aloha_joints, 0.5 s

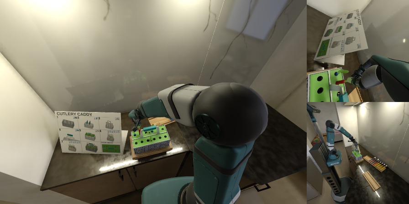R joints -28 8 129 10 -18, 457 215 230, 5 -19 -98, 73 67 -9, 0, tips 16 40 125, 24 53 127, 7 51 125. Torso joints 694. Base. Camera 22 165 820, 72 -7 -69, -10 -100 0
[-0.487, 0.137, 2.246, 0.179, -0.319, 0.00, 0.016, 0.040, 0.125, 0.024, 0.053, 0.127, 0.007, 0.051, 0.125, 0.694, 0.000, 0.000, 0.000]

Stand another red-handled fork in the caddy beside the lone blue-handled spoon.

[-0.476, 0.200, 2.174, 0.315, -0.083, 0.00, 0.016, 0.051, 0.121, 0.023, 0.046, 0.124, 0.006, 0.047, 0.123, 0.694, 0.000, 0.000, 0.000]
